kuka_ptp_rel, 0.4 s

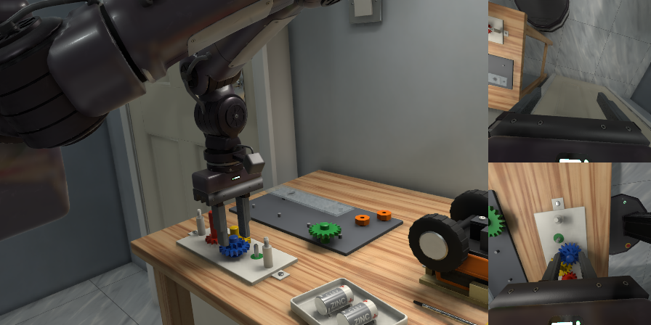R joints 116 37 -124 124 -64 8 94, 383 -143 39, 0 0 -100, -98 21 0, 34. L joints 142 25 -146 71 -84 52 115, 555 307 292, 0 0 -100, 0 100 0, 110. Torso joints 630. Base. Camera -135 -656 373, 71 65 -28, 65 -75 -9

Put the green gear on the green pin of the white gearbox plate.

R: PTP_REL {A1 3.25, A2 3.27, A3 -0.16, A4 -3.36, A5 -2.60, A6 4.24, A7 -6.88}
L: PTP_REL {A1 -0.05, A2 -0.07, A3 -0.01, A4 -0.08, A5 -0.01, A6 0.04, A7 -0.01}
